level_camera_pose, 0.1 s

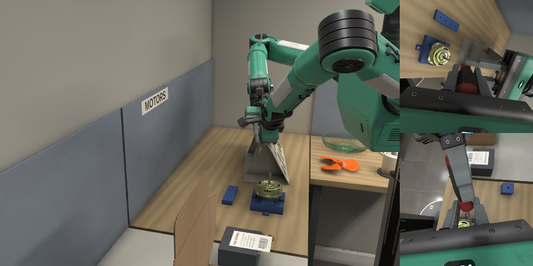R 217 440 1206, 0 74 -67, -100 0 0, 27. L 210 423 1179, -5 71 71, 0 -71 71, 29. Base. Camera 1563, 0 32 95, 100 0 0
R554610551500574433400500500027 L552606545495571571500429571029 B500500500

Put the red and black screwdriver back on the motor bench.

R554610551500574433400500499000 L552606545494571570500429571000
